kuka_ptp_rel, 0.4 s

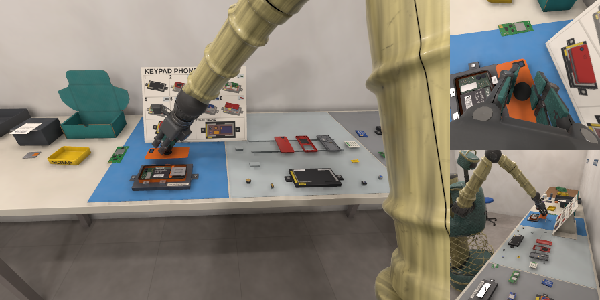R joints 149 6 18 109 30 -12 119, 798 -8 75, 45 42 -79, 68 -73 -1, 32. Torso joints 424. Base. Camera 135 -26 470, 79 -24 -56, -29 -96 0

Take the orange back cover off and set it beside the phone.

PTP_REL {A1 -3.61, A2 1.05, A3 0.68, A4 -0.42, A5 -0.08, A6 3.02, A7 -1.79}
GRIP(26.2)
